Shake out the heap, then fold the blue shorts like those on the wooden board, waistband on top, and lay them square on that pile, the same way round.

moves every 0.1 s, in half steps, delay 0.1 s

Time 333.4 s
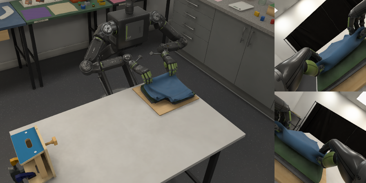C538 R535807677545582464558443442003t517541623i519560626m504558626r487553622l472554609e424792690 L573806703519582446466557575002t519458623i523440627m503442626r487447622l473447609e603798808

R494510508504500504500 L494510508506500502500
R496510508502500504500 L494510508506500502500
R496510508502500504500 L494508508504500502500
L496506506502500502500
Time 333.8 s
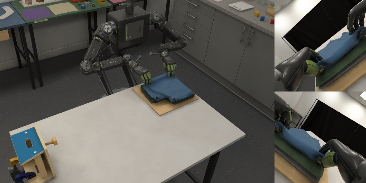C538 R534810679542584466560446441003t517541623i519560626m504558626r487553622l472554609e424793691 L572809705518584449466554577003t520459623i525440627m503442626r487447622l473447609e602798808

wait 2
Li495521492
L498498502
R502494502504500504500t501518492i501485494m500493497r500501500l500502500 L498494500504500502500t498481492i496516494m501507496r501500499l500498500
R502490504506500506500t499503499i501494498m500499499r500505500l500506500 L498490498508500504500t497497498i498507497m501501498r500495499l500494500
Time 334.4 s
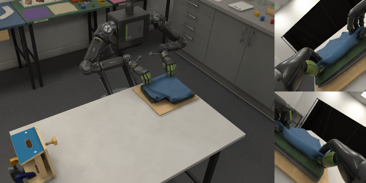C538 R533811679542584466560447441003t517541623i519560626m504558626r487553622l472554609e424793691 L572809705517585449465553577003t519459623i523440627m503442626r487447622l473447609e602799808

R502492504506500508500t498493501i501500499m500503499r500507499l500506500 L498492500510500504500t496507501i499500498m501497499r501493499l500491500
R500494504508500508500t498490501i500503499m500505499r500508499l500507500 L498494502510500504500t496510502i499498499m501496500r500492500l499491500
R498496504508500508500t498491501m500504500r500506500l500507500 L498494504510500504500t497509501i500497499m500495500r500494500l500493500
R498494504508500508500t498492501i500504500m500504501r500505500l500507500 L498494504508500504500t498508500i500496499m500495500r500495500l500494500
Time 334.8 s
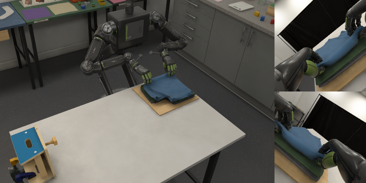C538 R534810680537588471563453438012t516534624i521561625m504561625r487560621l472560609e426792689 L571809705514588456464547581012t516466624i521439625m504440625r488440621l472439609e603797805

R498496504506500508500t499497500m500502500 L498496504508500504500t499504500i500498500m500498500
R498496504506500506500t500498500i500503500m500503500r500503500l500504500 L498496504508500504500t500502500i500497500m500498500r500497500l500497500
R498496504506500506500e508490490 L498496504508500504500l500498500
R496496504506500506500t501498500i500503500m500503500r500504500l500503500 L498496504508500504500t501501500i500497500m500497500r500497500l500497500
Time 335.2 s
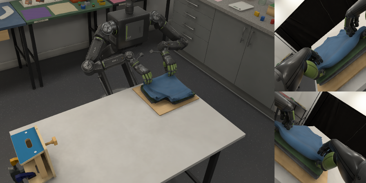C538 R533810681532591475565460436022t514528625i521565625m504565625r487564621l472567609e428790687 L571808706512591461463541583022t514473625i521436625m504435625r488435621l472433609e604796803

R496496504504500506500r500503500 L496496504506500504500e506490490
R498496504504500504500t500497500i500503500m500503500r500504500l500503500 L496496504506500502500t500503500i500497500m500496500r500496500l500496500
R498496506504500504500 L498496504506500502500
R496496504504502504500t500496500i500504500m500504500r500504500l500504500 L498498504506500502500t500504500i500496500m500496500r500496500l500496500
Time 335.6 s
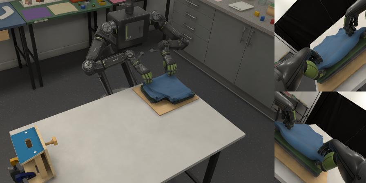C538 R532809681528594480567466434028t515526625i521568625m504568625r487569621l472570609e429789686 L570808707509594467462534586027t515474625i521432625m504432625r487432622l472429609e605794800

R496496506504500504500 L498496506504500502500
R496498506504500504500t500496500i500504500m500504500r500504500l500504500 L496496506504500502500t500504500i500496500m500496500r500496500l500496500
R496498506504500504500t500497500 L496496506504498502500
R498496504502500504500t500495500i500504500m500504500r500504500l500504500 L496496506504498502500t500505500i500496500m500496500r500496500l500496500
